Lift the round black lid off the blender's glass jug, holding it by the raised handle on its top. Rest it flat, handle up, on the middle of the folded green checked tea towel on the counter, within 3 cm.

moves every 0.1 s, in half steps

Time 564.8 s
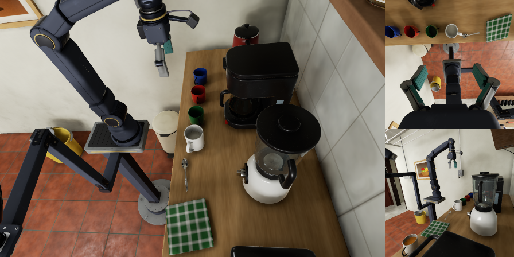C553 R469591378500600500495500400096e398560379

R500500500500500500478
R511500491500500497500
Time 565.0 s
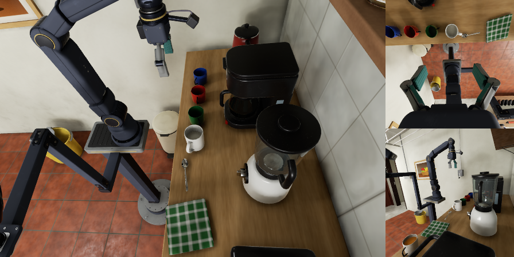C553 R469591378500600500495500400096e398560379

R528498480498502496500
R549498463498506493500
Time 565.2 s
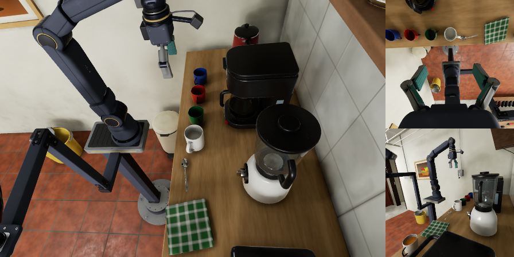C553 R471591376502600500494500400096e401560379

R569498447497508486500
R585498437497510480500
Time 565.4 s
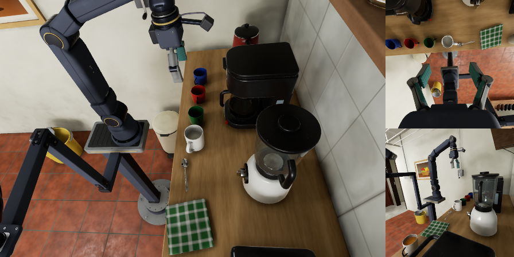C553 R481590368508600498490499400079e406560378

R590496434495512476500
R592496433494512475500
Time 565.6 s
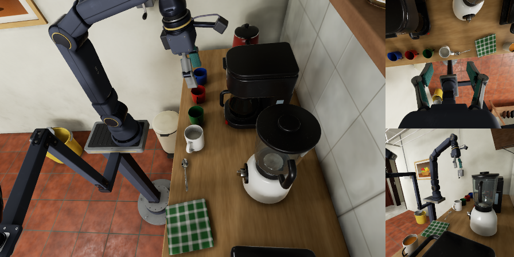C553 R491590361516599496486499401074e412560377

R592496433494514475500
R595498433494514472500
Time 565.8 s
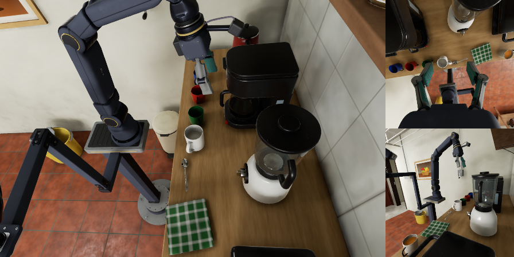C553 R501590354525597493480498402074e418561376

R593498434494514472500
R593498434494514475500
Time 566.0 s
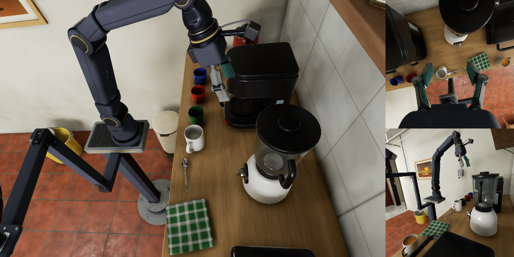C553 R512590346533594490475498403074e424562374

R595500435494512475500
R592502436494512475500
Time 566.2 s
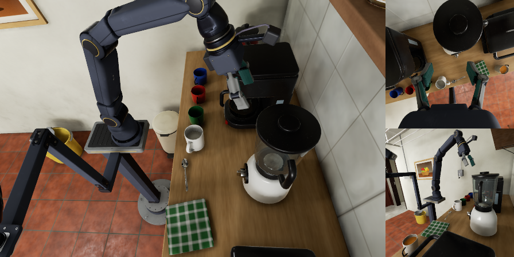C553 R519590341539591487472498404074e432564372

R588502443495510479500
R574504454497508483500
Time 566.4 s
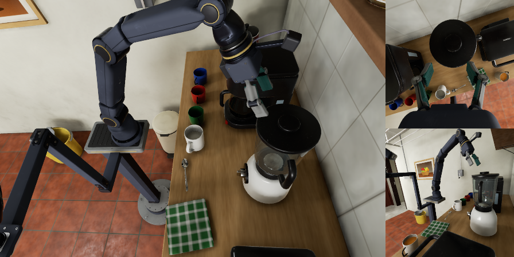C553 R531590333546587483467499406074e439567369

R557506466498506487500
R539506479
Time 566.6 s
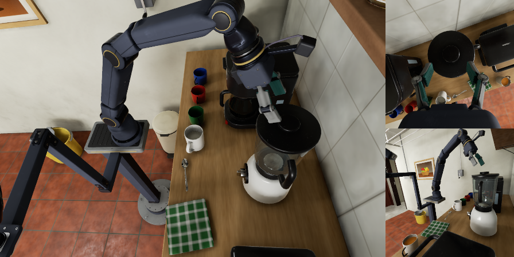C553 R536591330549586482465500406074e444570367

R521504490498502496500
R508502497
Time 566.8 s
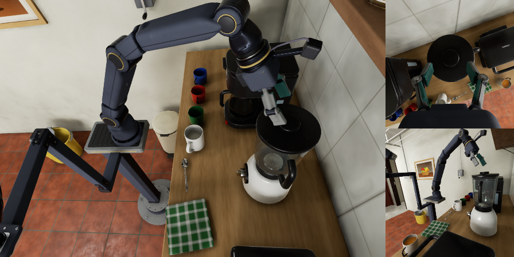C553 R538592329549585482465500406074e446572366

hold
hold
R500498500
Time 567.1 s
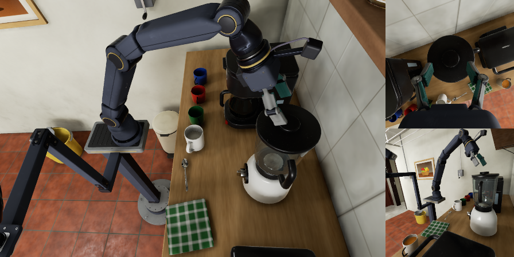C553 R538592329550585482465500406074e446572366

hold
hold
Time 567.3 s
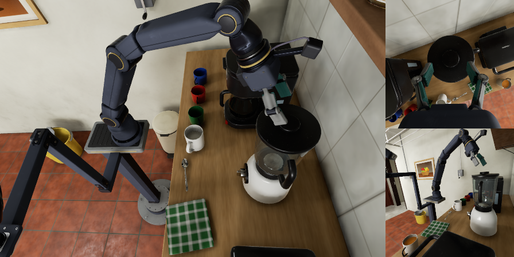C553 R538591329550585482465500406074e446572366

R506508497
R513522493
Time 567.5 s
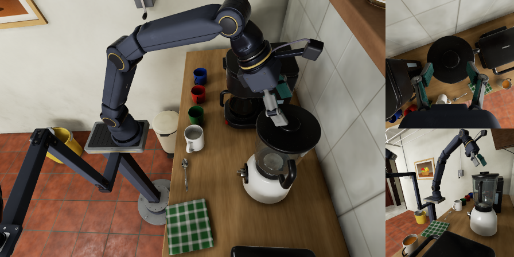C553 R539593329550585481465500406074e447572366

R518532492500498500500
R521536492
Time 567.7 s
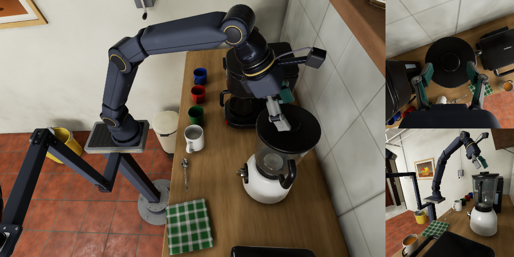C553 R541596328550585482466500406074e448573366

R518532492
R514522494
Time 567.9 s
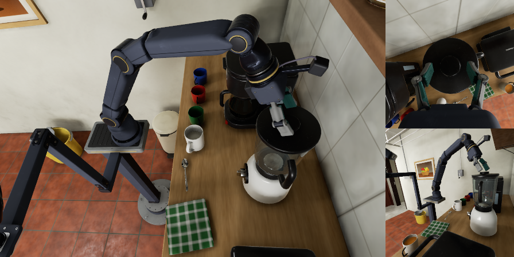C553 R543599327550585482466500406074e449574365

R508512497
hold
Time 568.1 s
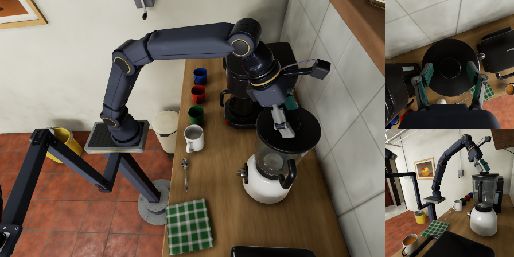C553 R544601327550585482466500406074e450574365

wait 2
R500500500500500500460
R500500500500500500460
R500500500500500500460
hold
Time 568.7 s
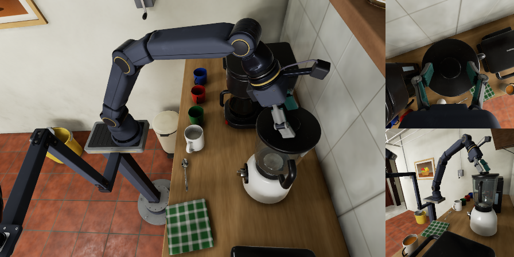C553 R544601327550585482466500406074e450574365

hold
R500500500500500500460
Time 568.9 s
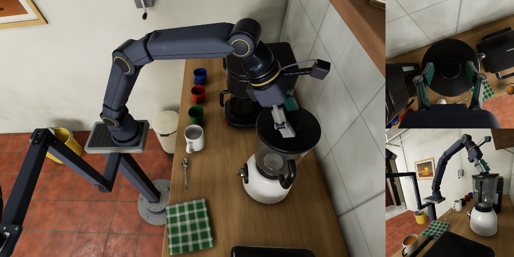C553 R544601327550585482466500406067e450574365

R500500500500500500460
R500500500500500500460
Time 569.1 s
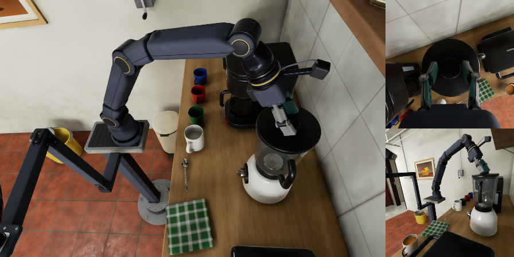C553 R544601327550585482466500406055e450574365

R500500500500500500460
R500500500500500500490
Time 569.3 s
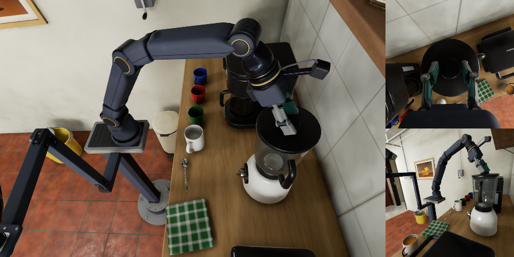C553 R544601327550585482466500406050e450574365

R500500500500500500490
R500500500500500500490
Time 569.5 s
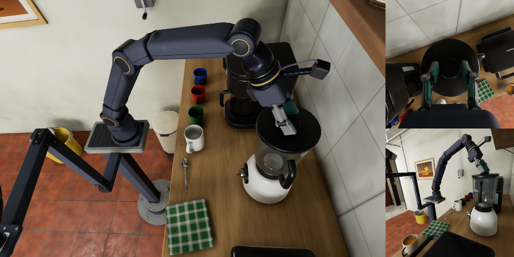C553 R544601327550585482466500406050e450574365

R500498500
R500490500
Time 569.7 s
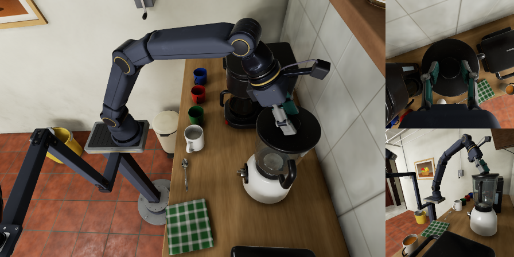C553 R544601327550585482466500406050e450574365

R500480500
R500470500
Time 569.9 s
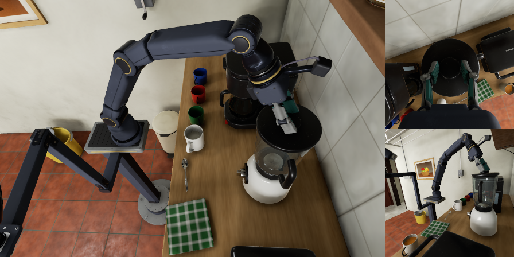C553 R544599327550585482466500406050e450575365

R500466500
R500472500
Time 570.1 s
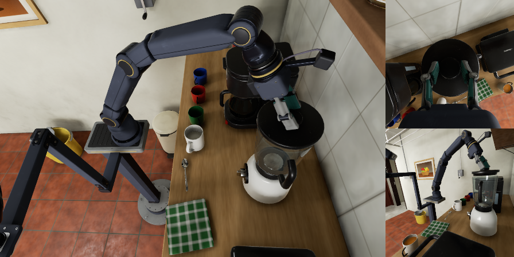C553 R544595327550585482466500406050e452576364

R500480500
hold
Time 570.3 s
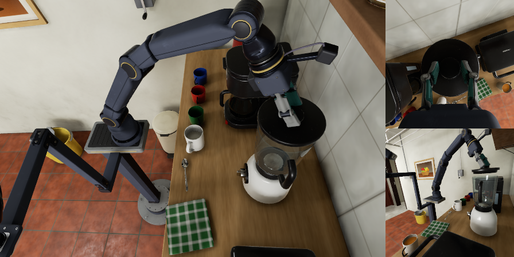C553 R544592327550585482466500406050e454577363

hold
hold
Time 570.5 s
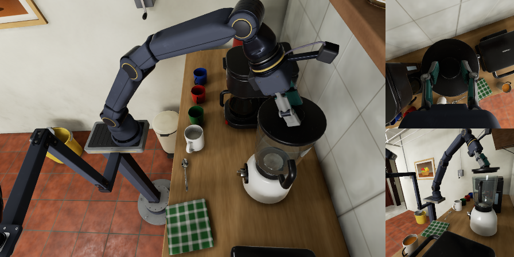C553 R544592327550585482466500406050e454578363

hold
R481498491500502500500
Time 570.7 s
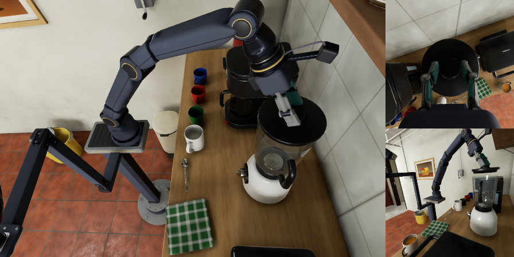C553 R543592327550585482465500406050e454578363

R461498480500504500500
R438498469500508500500
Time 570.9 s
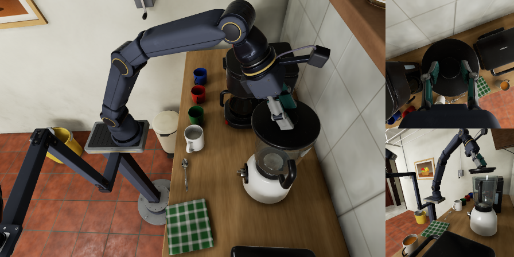C553 R538592324550585481464500407050e449574363

R421500461500512500500
R410498455500516500500
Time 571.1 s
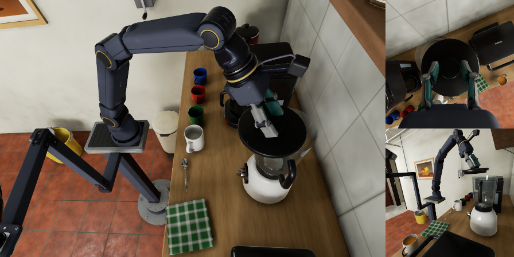C553 R531592320549584479460500408050e441569365

R406500454499518501500
R404504453500518503500
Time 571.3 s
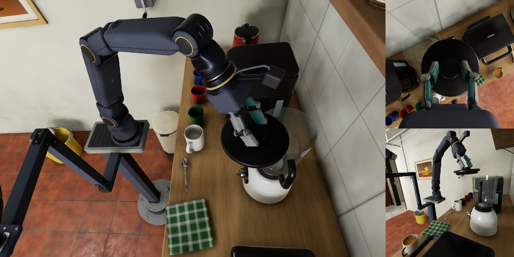C553 R518592314547584475453500412050e433565367

R405508451500518503500
R408518454501520501500
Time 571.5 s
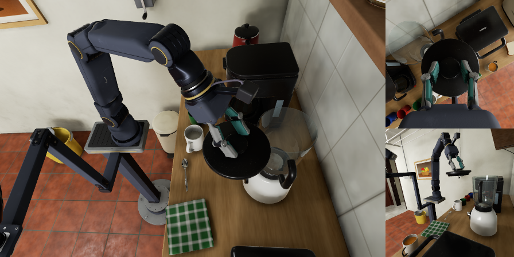C553 R508594309545585472447500415050e426563368

R408530454500522500500
R414542457499520501500
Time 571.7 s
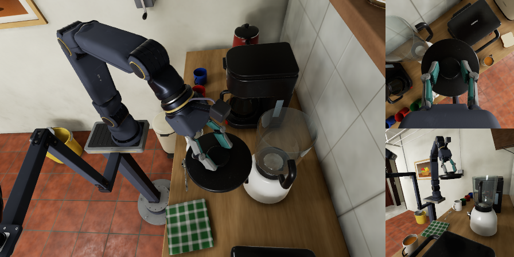C553 R498598304543584468440500420050e419561370

R421554461500520503500
R428566465501520501500
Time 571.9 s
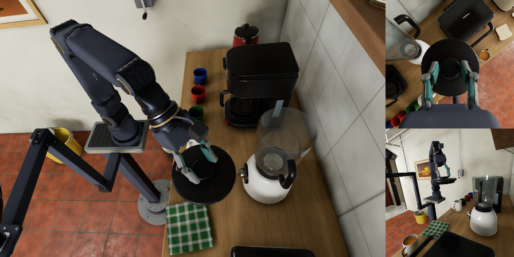C553 R489604299540585465434500425050e415561372

R437576468500520500500
R446584473499518501500
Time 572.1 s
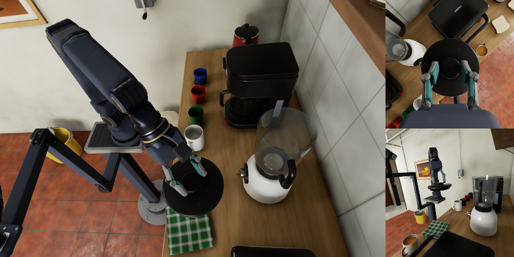C553 R483613296538585462429500430050e412560373

R453590477499518501500
R461596483501516501500
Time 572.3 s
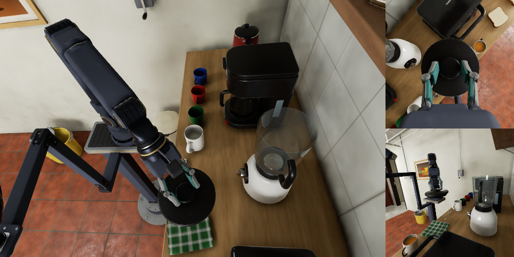C553 R478624294535585459424500435050e411560373

R469598487501514501500
R476600488500512500500
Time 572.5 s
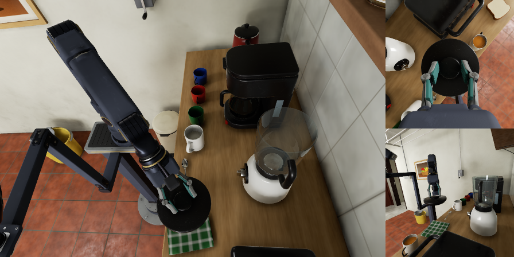C553 R475635292533585458421500439050e413560372

R480600489
R484602493
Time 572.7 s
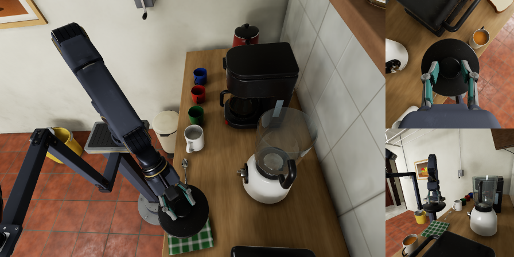C553 R473646291532585457420500440050e416561369

R487602496
R491600497
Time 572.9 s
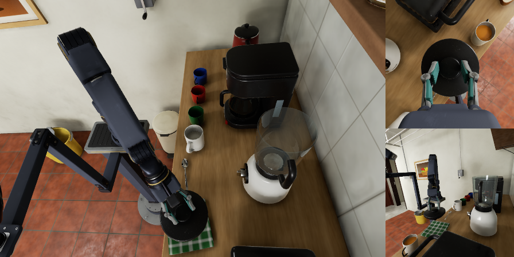C553 R472655291532585457420500440050e421562365

R494596497
R496586499
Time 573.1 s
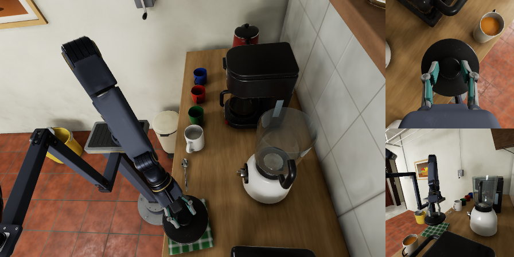C553 R471669290532585457420500440050e425565358

R500572500
R501558501500500500500
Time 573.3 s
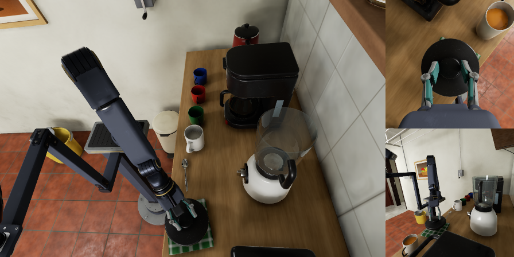C553 R471676290532585457420500440050e426567351

R501546501
R501532501
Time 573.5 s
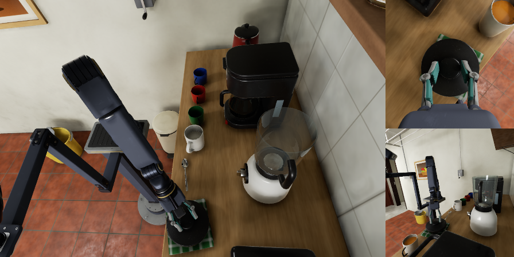C553 R471681290532585457420500440050e427569346

R501520501
R500510500
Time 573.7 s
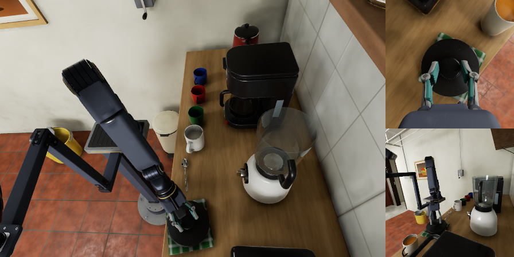C553 R471682290532585457420500440050e427571344

hold
R500502500
hold
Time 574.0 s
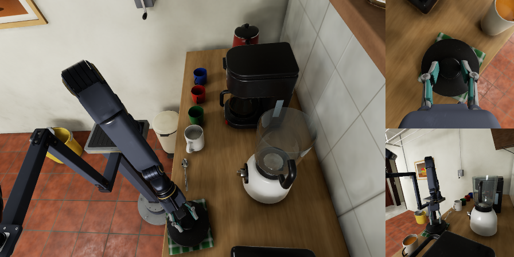C553 R471683290532585457420500440050e427571344

R500502500501500501526
hold
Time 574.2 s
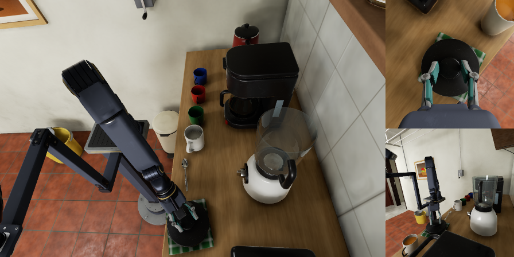C553 R471683290532585457420500440050e427571344

hold
hold
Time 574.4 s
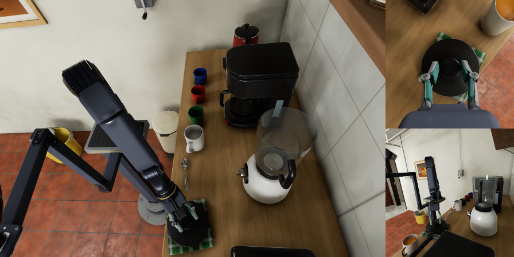C553 R471683290532585457420500440050e427571344

hold
hold
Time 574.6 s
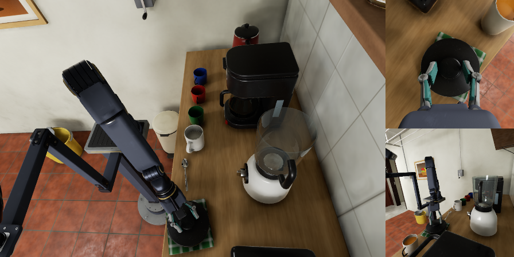C553 R471683290531585458420500440061e427571344

R500500500
hold
